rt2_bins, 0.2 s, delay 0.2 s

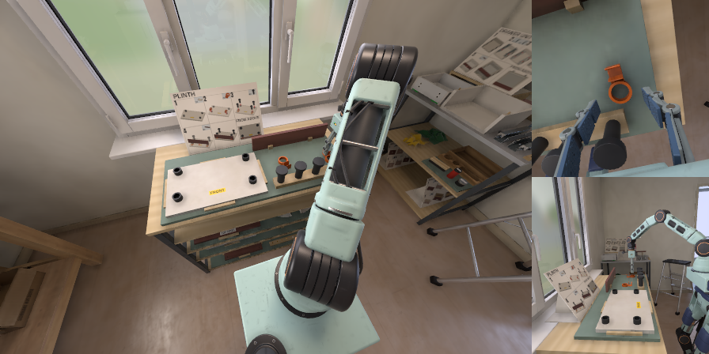R 491 -385 91, 0 1 -100, -1 -100 -1, 76. Base. Head -17 52. Camera -8 112 676, 59 -18 -79, -30 -95 0

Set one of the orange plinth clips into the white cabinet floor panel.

0 128 128 128 128 128 128 115 128 128 128 128 128
